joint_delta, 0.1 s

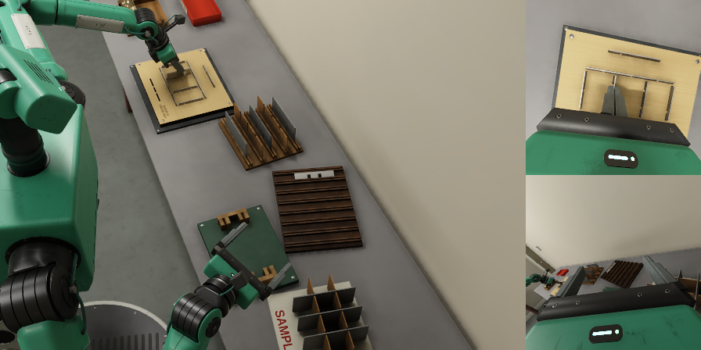R joints 17 41 -6 143 -122 52 26, 491 -153 291, 68 72 -10, 66 -67 -33, 110. L joints 74 115 -96 106 -92 43 6, 344 725 54, 41 11 -91, 25 -97 0, 0. Torso joints 579. Base. Camera 380 -934 1399, 9 66 -75, 99 -13 1

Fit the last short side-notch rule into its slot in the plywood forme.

R501499499500499501501500 L498496494495501494498499 B500500500
